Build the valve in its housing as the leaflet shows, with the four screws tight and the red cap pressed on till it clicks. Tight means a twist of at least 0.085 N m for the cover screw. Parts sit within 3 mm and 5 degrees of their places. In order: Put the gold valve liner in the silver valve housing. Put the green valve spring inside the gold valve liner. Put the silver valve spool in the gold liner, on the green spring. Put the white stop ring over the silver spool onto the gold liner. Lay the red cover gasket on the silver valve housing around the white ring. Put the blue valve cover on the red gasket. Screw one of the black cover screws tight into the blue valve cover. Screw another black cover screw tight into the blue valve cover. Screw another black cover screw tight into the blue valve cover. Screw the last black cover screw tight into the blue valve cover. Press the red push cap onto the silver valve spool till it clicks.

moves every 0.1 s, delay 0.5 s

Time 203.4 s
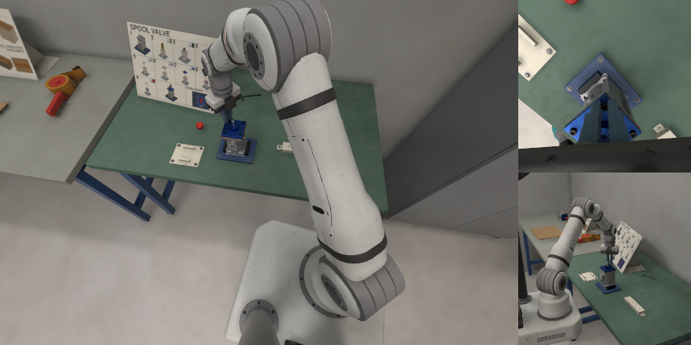C562 R468654388500600500569500572015e506545321

R500500500499441501500
R501500500500440501500
R500500500500440500500
R500499500500441500500
R500500500500440501500
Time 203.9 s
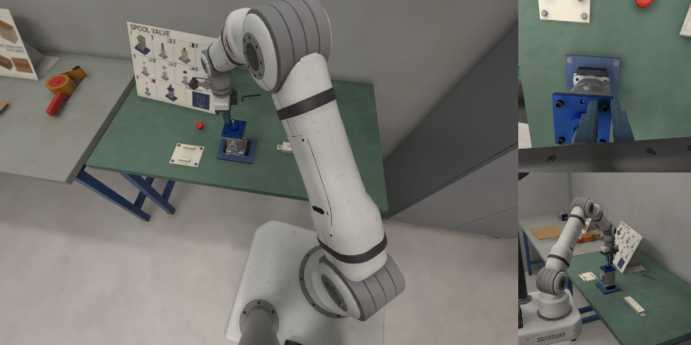C562 R468654388500600500490500600015e506545321

R500500500500440501500
R500499500500441500500
R500499500500441500500
R500500500499440500500
R500500500499440500500
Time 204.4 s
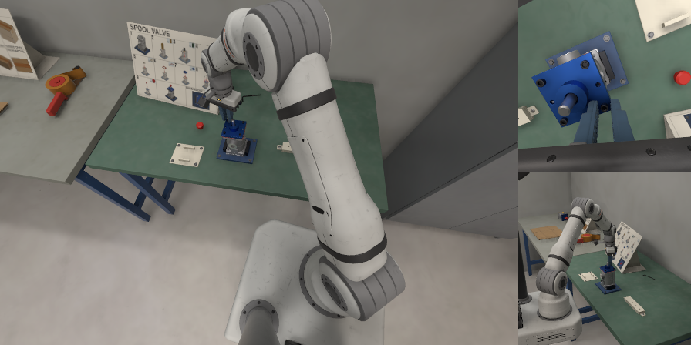C562 R468654388500600500403500524015e506545321

R500500500500440501500
R500500499500441501500
R500500499500441501500
R500500500500440500500
R500499500500440500500
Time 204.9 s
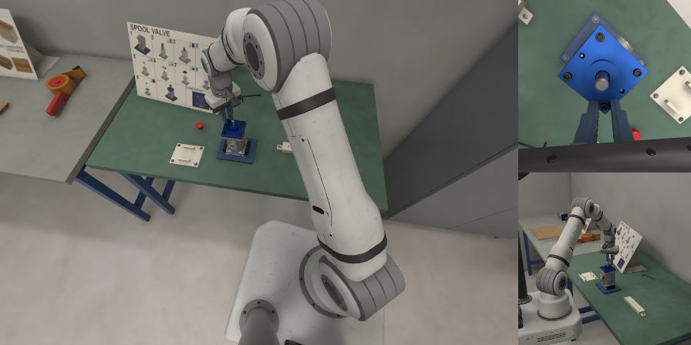C562 R468654388500600500436500423015e506545321

R500499500500441501500
R500500500500441501500
R501500500500440500500
R500500500500440500500
R500500500500441501500
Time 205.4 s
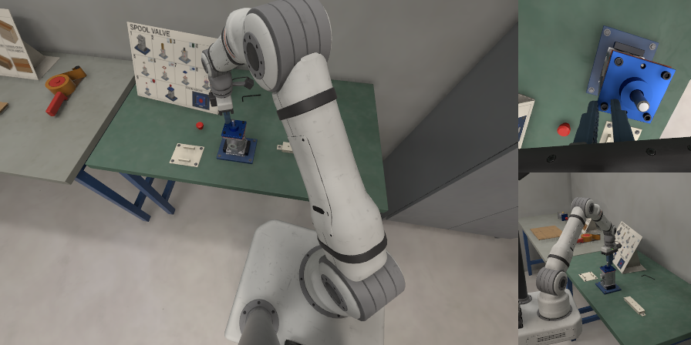C562 R468654388500600500541500409015e506545321

R500500500500445501500
R500499500500465500500
R500499500500487500500
hold
hold
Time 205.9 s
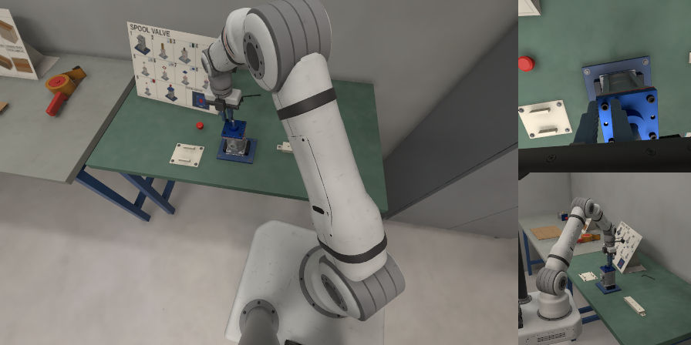C562 R468654388499600500600501497015e506545321

R500500499500505500485
R500500499500512500500
R500500500500527500500
R500500500500543500500
R499500500500553499500
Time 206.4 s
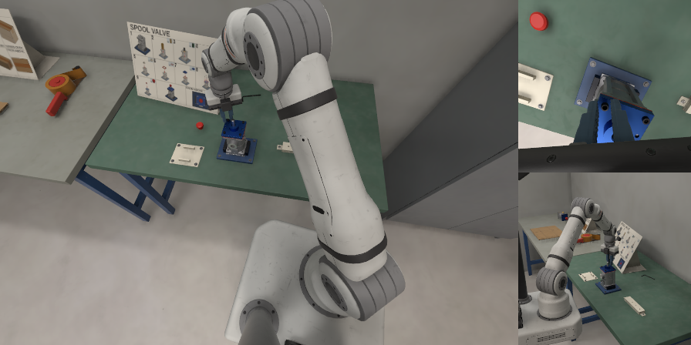C562 R468654388499600500596501528015e506545321

R500500500500558499500
R500500500500559500500
R500500500500559500500
R500500500500560499500
R500500500500560499500
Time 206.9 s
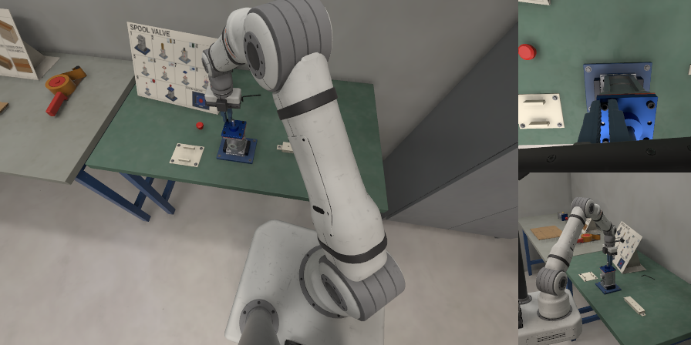C562 R468654388499600500595500469008e506545321

R500500500500560499500
R500500500500560499500
R500500499500559500500
R500500499500559500500
R500500499500560500500
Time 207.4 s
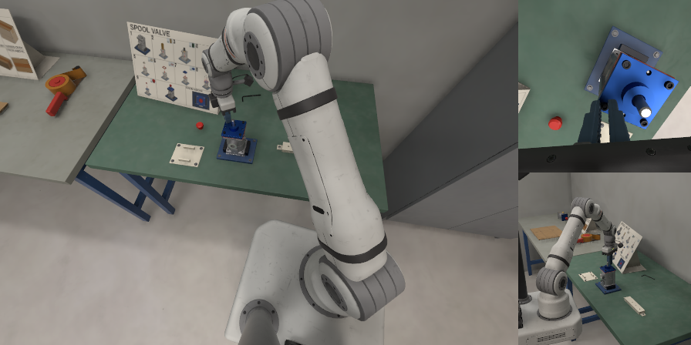C562 R468654388499600500513500401008e506544321

R500500499500560499500
R500500499500560500500
R500500499500559500500
R500500499500559500500
R499500499499560500500
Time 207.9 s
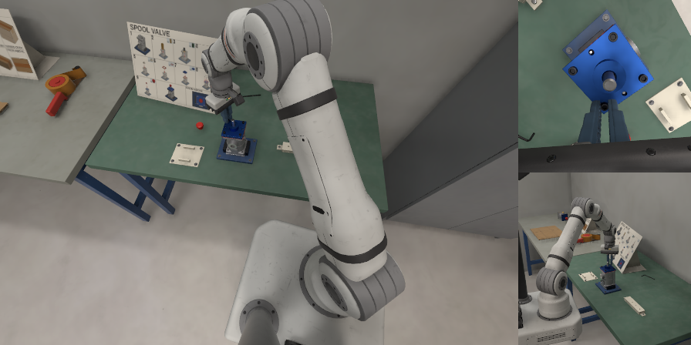C562 R468654388500600500417500445008e506544321

R499500499500560500500
R499500499500560499500
R499500499500559499500
R499500500500559500500
R500500500500560500500
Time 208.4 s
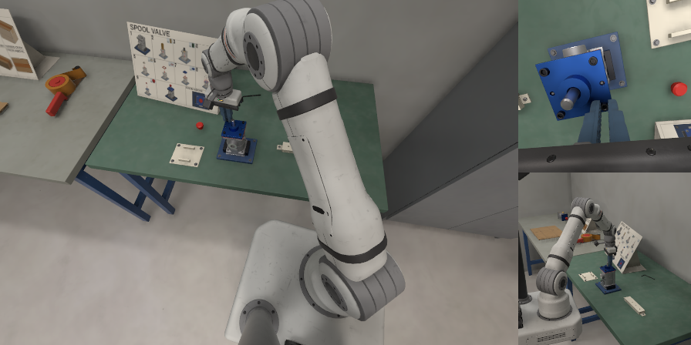C562 R468654388500600500414500551008e506545321

R500500500500560500500
R500500499500559499500
R500500499500555499500
R500500499500535499500
R500500499500513500500
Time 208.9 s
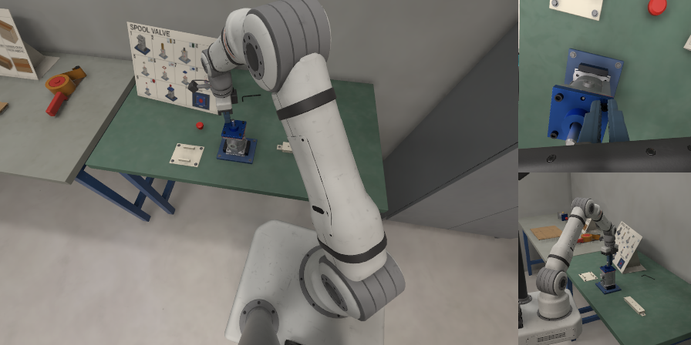C562 R468654388500600499508501600008e506545321

hold
hold
R500500499500495500514
R500500499500488500507
R500500499500472500500
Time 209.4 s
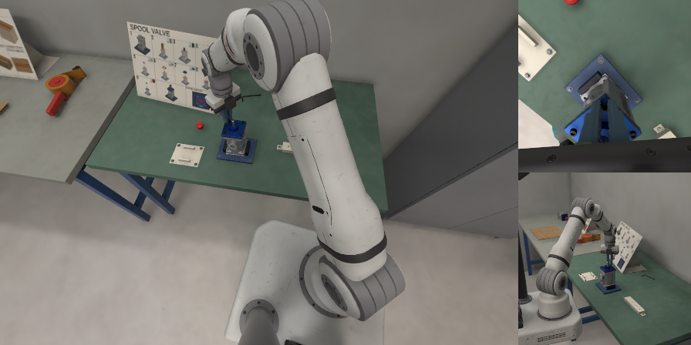C562 R468654389500600500575501566008e506545321

R500500500500457500500
R500500500500447501500
R500500500499443501500
R500499500499441500500
R500499500500441500500
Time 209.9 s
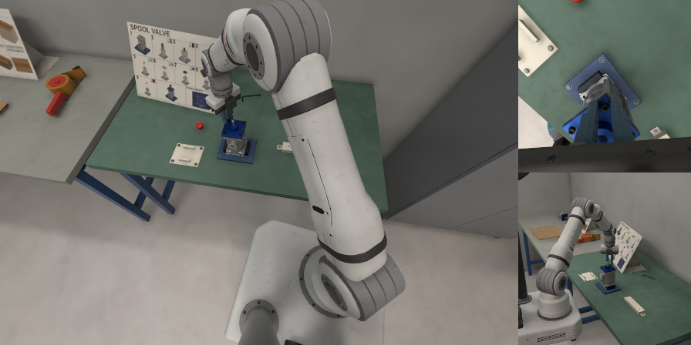C562 R468655388500600500559500581015e506545321

R500500500500441501500
R500500500500441501500
R500500500500441501500
R500499499500441500500
R501499499500441500500
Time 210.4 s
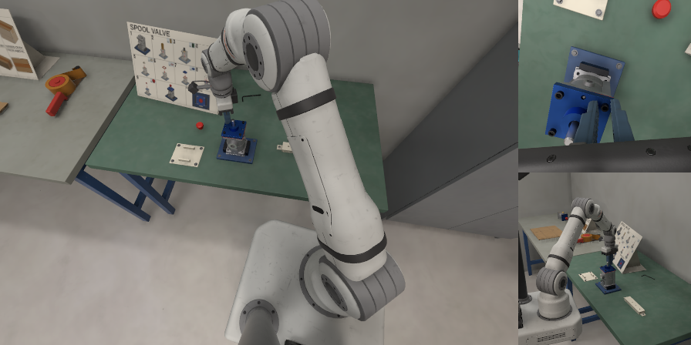C562 R468654388500600500459500591015e506545321

R500500500499441500500
R500500501499441500500
R500500500500441501500
R500500499500441501500
R500500500500441500500
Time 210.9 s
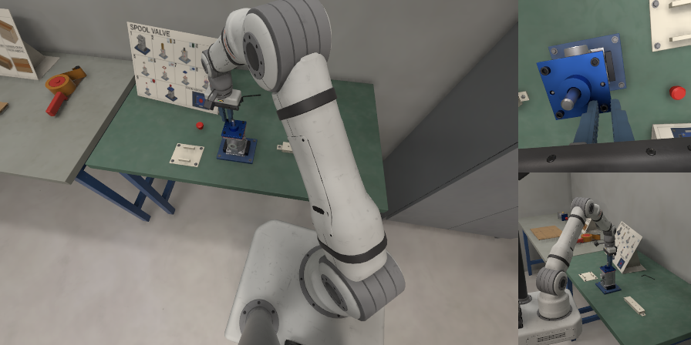C562 R468654388500600500400500504015e506544321

R500500500500440500500
R500500500500440501500
R500499500500441501500
R500499500500441500500
R500500500500441500500
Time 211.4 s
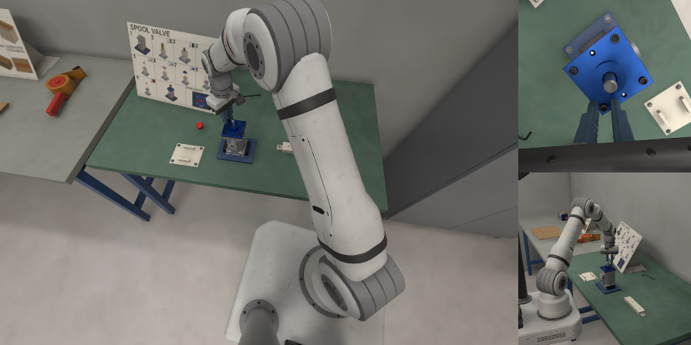C562 R468655388500600500452500412015e506545321

R500500500500441500500
R500500500500441501500
R500500499500441501500
R501500500500441500500
R500499500500445500500
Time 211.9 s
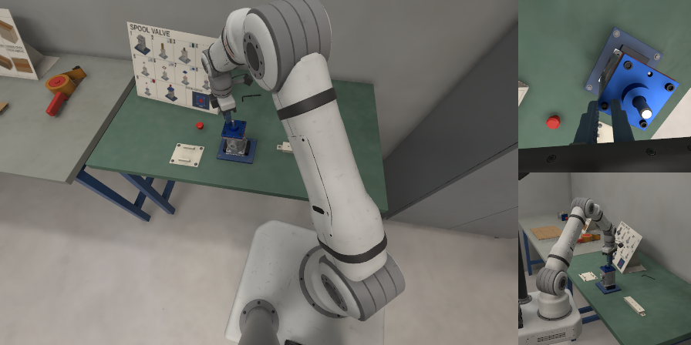C562 R468654388500600500558500418015e506545321

R500499500500466500500
R500500500500488500500
hold
hold
R500499500500504500485
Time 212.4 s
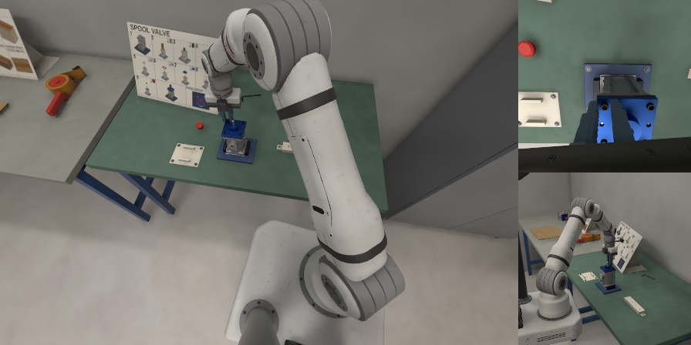C562 R468654388500600500599500513015e506545321

R500499499500511500500
R500500500500527500500
R500500500500543500500
R499500500500551500500
R499500500500553500500
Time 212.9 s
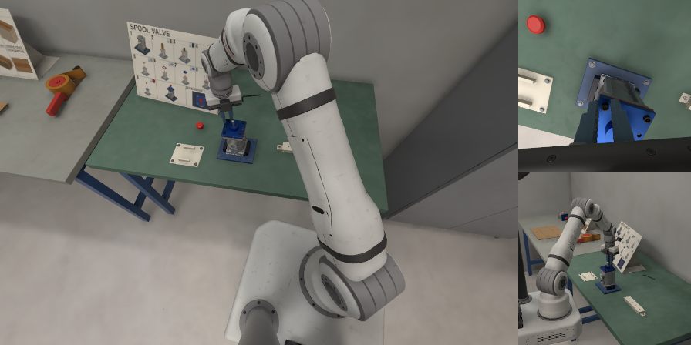C562 R468654388500600500598500521015e506545321

R499500500500553499500
R500500500500553499500
R500500500500553500500
R500500500500553500500
R500500500500554499500
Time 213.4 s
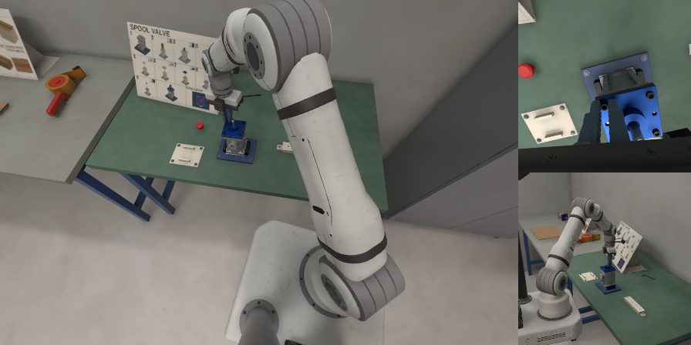C562 R468654388499600500585501448009e506545321

R500500499500554499500
R500500499500553499500
R500500499500553500500
R500500499500553500500
R500500499500553500500
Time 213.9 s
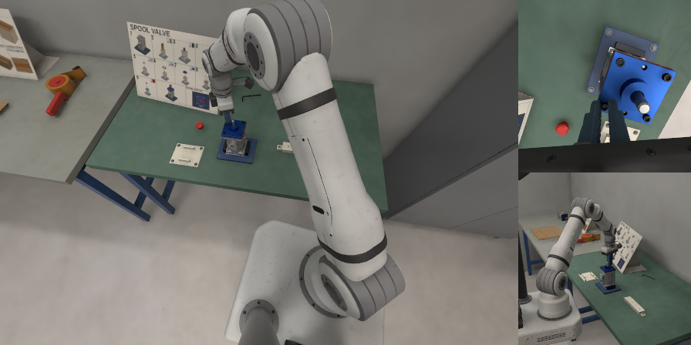C562 R468654388499600500502500400009e506545321

R500500499500554499500
R500500499500554499500
R499500499500553500500
R499500499500553500500
R499500499500553500500
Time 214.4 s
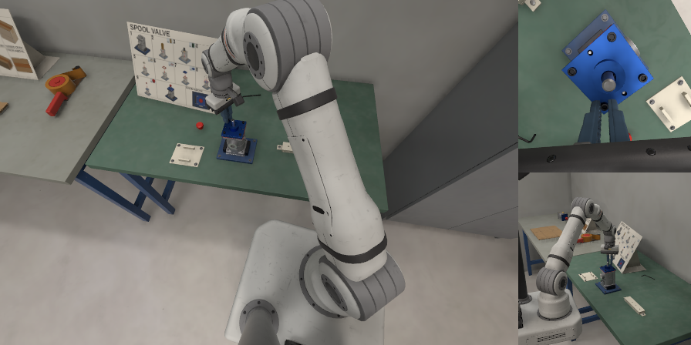C562 R468654388499600500417500444009e506545321

R499500500500550500500
R500500500500532500500
R500500500
R500500500500502500500
hold
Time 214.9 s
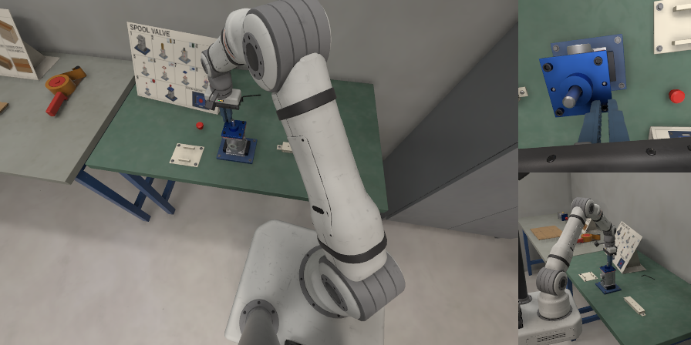C562 R468654388500600500408500540008e506545321

R500500500500500500514
R500500500500500500512
hold
hold
hold
hold
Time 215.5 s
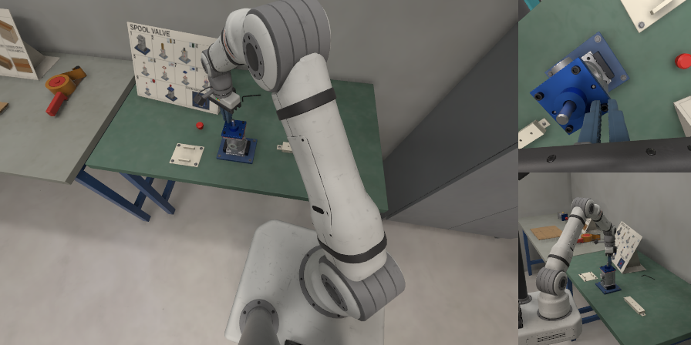C562 R468654388500600500423500564008e506545321

R500492500
R498485500500501501500
R487480503502508508500
R476481507504516516500
R469487509504523520500
R467495509503527522500
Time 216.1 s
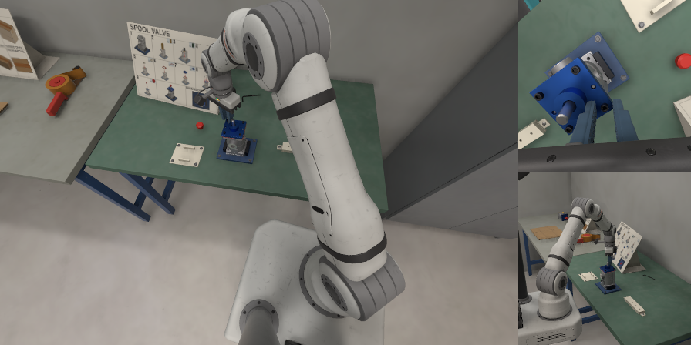C562 R468653388500600500423500564020e506544321

R468501509501529522500
R471504509500531521500
R474506509499532519500
R475508509499532517500
R478510509499533516500
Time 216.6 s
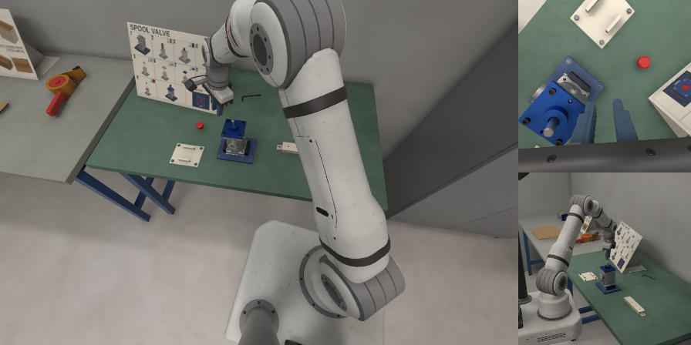C562 R455646392474596509450478584020e508540318

R480512508498534515500
R483515507497535513500
R485517507497535511500
R487519507498535510500
R489520507498536509500
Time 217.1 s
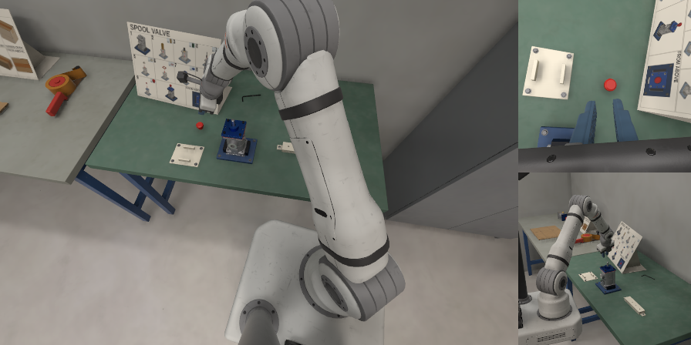C562 R441649397454583530514473595020e505542318

R492524505497536507500
R494526504497535506500
R497529503497535505500
R499531502497533505500
R500526500497525504500
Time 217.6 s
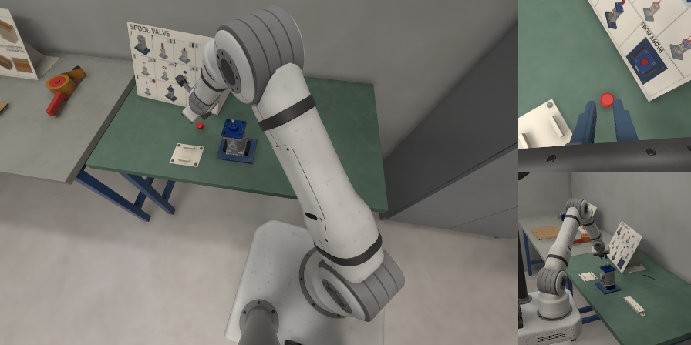C562 R434659401465576554574488566020e495549317

R500518500498515502500
R501509500499507501500
hold
hold
hold
